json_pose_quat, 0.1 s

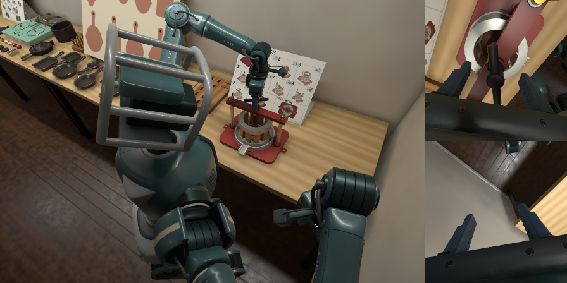R 288 -299 356, 1 1 -100, 0 100 1, 69. L 409 269 235, 0 1 -100, -56 -83 -1, 77. Base. Camera 78 -414 896, 12 63 -77, 96 -28 -8
{"right": {"position": [0.288, -0.299, 0.356], "rotation": [0.003, -0.002, 1.000, 0.005], "gripper": 0.069}, "left": {"position": [0.409, 0.269, 0.235], "rotation": [0.004, -0.956, 0.292, 0.002], "gripper": 0.077}, "base": [0.000, 0.000, 0.000]}

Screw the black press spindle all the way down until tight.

{"right": {"position": [0.288, -0.299, 0.357]}, "left": {"position": [0.409, 0.269, 0.236], "rotation": [0.004, -0.962, 0.274, 0.001]}}
